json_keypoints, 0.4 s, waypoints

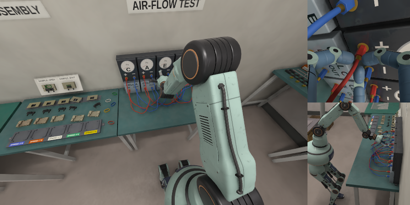R 659 28 163, 94 -10 -33, 17 -71 69, 15, tips 0 -17 133, 12 7 132, -13 8 132. Base. Head -10 54. Camera 46 197 693, 58 -10 -81, -17 -98 0
{"arm": {"points": [546.8, 39.9, 202.6, 656.6, 40.2, 151.2, 662.4, 15.7, 175.0], "thumb": [0.0, -16.8, 132.8], "index": [11.8, 7.0, 132.1], "middle": [-13.1, 8.1, 132.1]}, "base": [0.0, 0.0, 0.000], "head": [-0.175, 0.943]}

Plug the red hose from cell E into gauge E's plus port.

{"arm": {"points": [546.6, 40.0, 203.0, 655.3, 44.8, 147.1, 663.2, 11.2, 179.9], "thumb": [0.0, -21.6, 132.8], "index": [18.0, 10.9, 133.0], "middle": [-19.5, 11.1, 132.5]}, "base": [0.1, 0.0, 0.000], "head": [-0.177, 0.940]}
